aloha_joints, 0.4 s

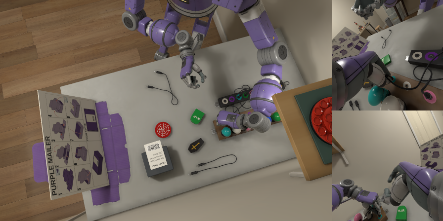R joints 39 7 -76 113 -52 -53 126, 367 220 197, 39 87 -31, 89 -27 36, 11, tips 18 28 107, 18 65 108, 7 44 74, -10 40 66. L joints 44 53 -16 73 93 -88 -97, 440 375 52, 9 -1 -100, 0 100 -1, 0, tips 13 -37 124, 16 -55 125, 6 -45 64, -10 -43 56. Torso joints 467. Base. Camera 746 213 1181, -22 -9 -97, -40 92 1
[0.766, 0.928, -0.283, 1.279, 1.615, -1.534, -1.687, 0.00, 0.013, -0.037, 0.124, 0.016, -0.055, 0.125, 0.006, -0.045, 0.064, -0.010, -0.043, 0.056, 0.683, 0.125, -1.324, 1.971, -0.914, -0.931, 2.198, 0.11, 0.018, 0.028, 0.107, 0.018, 0.065, 0.108, 0.007, 0.044, 0.074, -0.010, 0.040, 0.066, 0.467, 0.000, 0.000, 0.000]

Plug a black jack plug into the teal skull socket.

[0.768, 0.913, -0.293, 1.244, 1.603, -1.526, -1.714, 0.00, 0.020, -0.073, 0.106, 0.023, -0.021, 0.105, 0.006, -0.045, 0.062, -0.010, -0.043, 0.056, 0.685, 0.123, -1.323, 1.970, -0.910, -0.931, 2.195, 0.11, 0.018, 0.028, 0.107, 0.019, 0.065, 0.108, 0.007, 0.044, 0.074, -0.010, 0.040, 0.066, 0.467, 0.000, 0.000, 0.000]
